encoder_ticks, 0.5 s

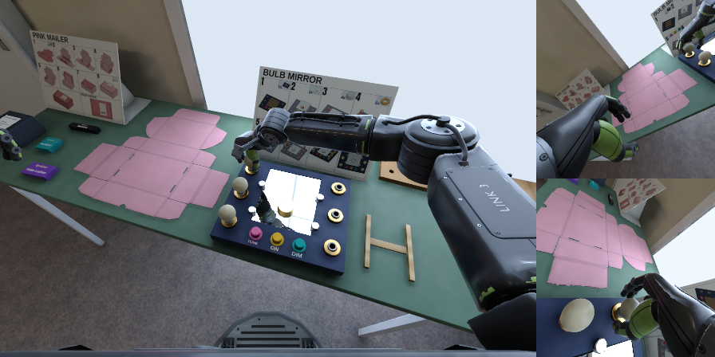R joints 82 11 -102 72 70 -41 29, 569 64 88, -1 0 -100, 74 67 -1, 47, tips 15 17 125, 24 77 125, 7 80 125, -10 40 66, -22 39 59. L joints 86 105 -68 110 100 -69 -4, 360 484 310, 1 -1 -100, -98 19 -1, 45, tips 15 -16 125, 24 -77 125, 6 -77 125, -10 -40 66, -22 -39 59. Torso joints 428. Base. Head 0 52. Camera 96 3 611, 62 0 -78, 0 -100 0
2983,2173,892,2862,2841,1579,2379,47,15,17,125,24,77,125,7,80,125,-10,40,66,-22,39,59,3026,3241,1276,3303,3189,1261,2001,45,15,-16,125,24,-77,125,6,-77,125,-10,-40,66,-22,-39,59,428,0,0,2048,2048,2636

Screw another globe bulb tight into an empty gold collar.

2977,2223,909,2848,2889,1588,2288,46,15,16,125,24,77,125,6,76,125,-10,40,66,-21,39,59,3027,3242,1276,3306,3190,1261,2002,45,15,-17,124,24,-77,125,6,-76,125,-10,-41,65,-21,-39,59,428,0,0,2048,2048,2636
